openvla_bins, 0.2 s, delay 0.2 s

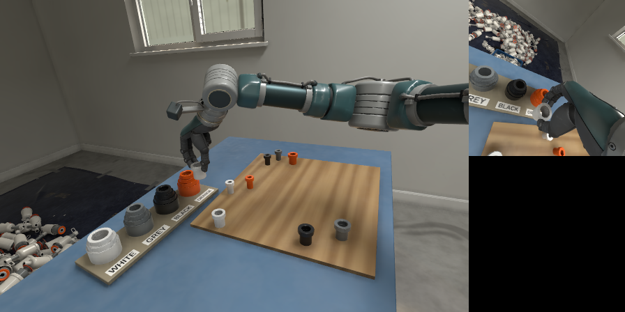R -92 21 673, 9 91 40, -67 -24 70, 32, tips 15 23 124, 24 70 125, 6 70 125, -10 43 56, -22 42 51. Base. Camera 406, -9 -91 -40

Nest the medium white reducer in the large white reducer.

100 139 104 128 130 128 45 128 128 128 128 128 128 128 128 128 128 128 128 128 128 128 128 128 128
